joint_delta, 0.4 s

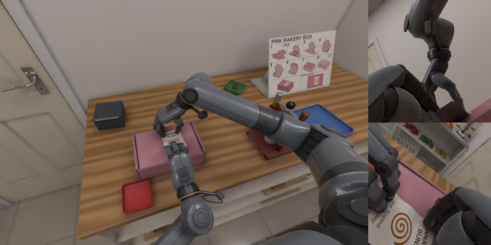R joints 39 49 -40 108 80 -69 -33, 542 -91 962, 4 -2 -100, 13 99 -1, 36, tips 17 20 123, 26 72 125, 6 73 125, -15 73 121. L joints -1 4 -62 90 -103 -67 101, 448 -94 978, 90 4 -43, -43 -4 -90, 0, tips 17 -41 123, 24 -53 124, 6 -55 124, -13 -53 121. Torso joints 712. Base. Head -17 47. Camera 126 -24 1467, 65 -19 -73, -29 -96 0

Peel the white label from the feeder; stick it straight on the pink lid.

R497493492486494507490501t500500500i500501501m500500500r500500500 L502499502498501501500500t501493498i500504498m500503499r500500500 B500500500 E500500
